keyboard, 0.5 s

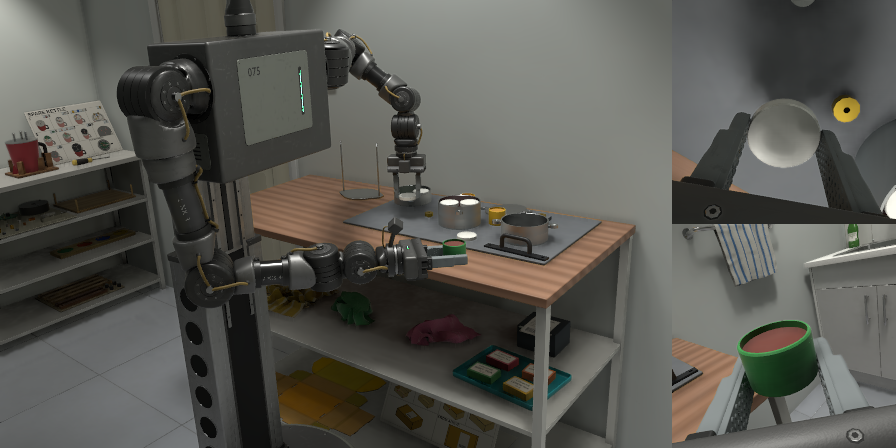R 224 506 1264, 100 0 2, 2 0 -100, 45. L 183 554 1909, 0 100 0, 96 0 -28, 53. Base. Camera 1438, -2 32 95, 100 7 0

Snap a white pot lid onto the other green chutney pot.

R> x5 L> d57 r33 s123 q4 x12
